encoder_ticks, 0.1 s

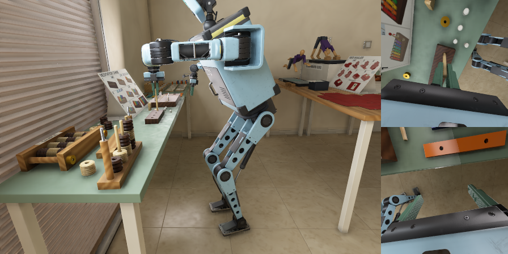R joints 119 144 -112 115 82 -63 -18, 93 -636 805, 15 -3 -99, -18 -98 1, 110. L joints 117 0 -91 91 -91 89 -11, 424 -88 912, 1 0 -100, -98 20 -1, 9. Torso joints 398. Base. Camera 483 1164 1109, -19 -93 -32, -98 21 -5
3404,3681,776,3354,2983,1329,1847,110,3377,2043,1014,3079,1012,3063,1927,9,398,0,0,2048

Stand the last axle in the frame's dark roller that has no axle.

3404,3682,777,3357,2982,1328,1849,110,3402,2107,1040,3145,1041,3088,1928,0,398,0,0,2048
